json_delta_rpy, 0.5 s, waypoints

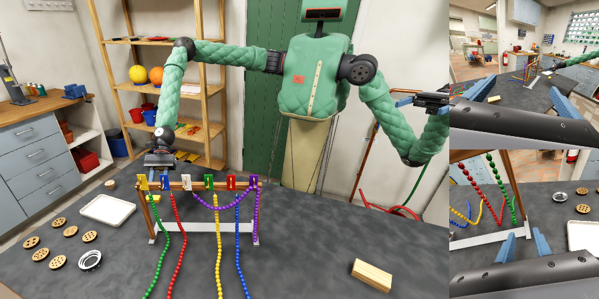R 1050 -256 128, 70 43 -57, 52 -86 0, 36. L 530 452 394, 84 -53 -7, -54 -83 -12, 110. Camera 1451 301 656, -72 -47 -51, -54 84 -2

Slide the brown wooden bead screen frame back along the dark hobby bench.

{"done": true}
